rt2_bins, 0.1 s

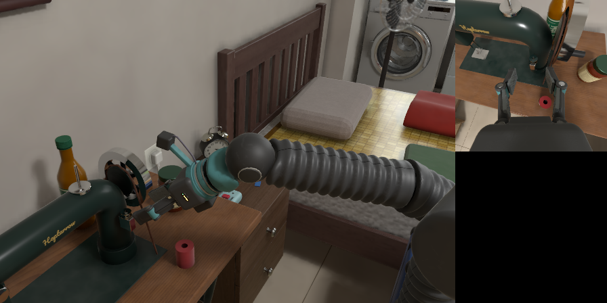R 440 380 173, 67 45 -59, 56 -83 0, 55. Camera -107 652 646, 66 -55 -51, -64 -77 1

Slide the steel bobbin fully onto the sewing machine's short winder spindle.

0 122 126 132 128 128 128 95
